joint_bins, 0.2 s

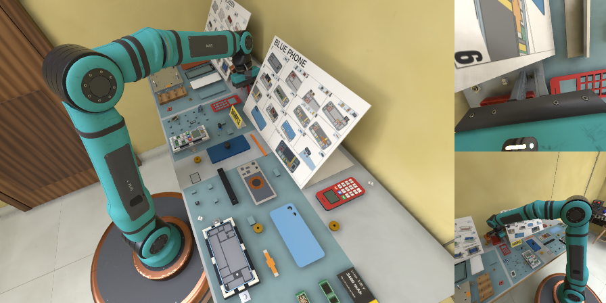R joints -54 10 103 -14 74 -56, 482 494 18, 11 -23 -97, -91 -42 0, 17. Camera 496 -282 646, -13 62 -77, 99 2 -15

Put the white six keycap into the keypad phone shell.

128 128 128 128 128 128 32
